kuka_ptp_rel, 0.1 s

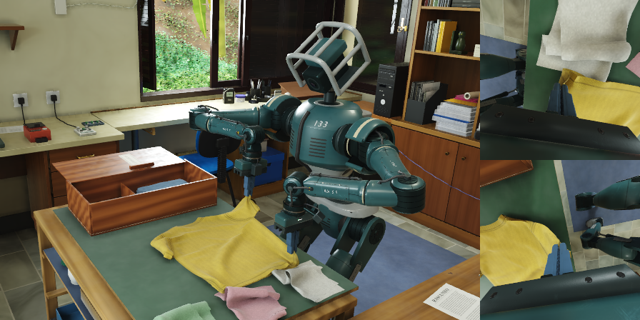R joints 88 35 -89 135 85 -91 10, 298 -89 115, 7 1 -100, -100 1 -7, 2. L joints 81 59 -92 124 81 -85 -25, 364 223 60, -1 0 -100, 100 -1 -1, 2. Torso joints 343. Base. Camera 1245 1151 764, -56 -76 -32, -81 58 3

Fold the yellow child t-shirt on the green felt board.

R: PTP_REL {A1 0.57, A2 -0.15, A3 0.79, A4 -3.07, A5 1.67, A6 -0.64, A7 -2.92}
R: GRIP(1.5)
L: PTP_REL {A1 0.30, A2 -0.88, A3 0.30, A4 -1.69, A5 1.26, A6 -0.77, A7 -0.92}
L: GRIP(2.8)
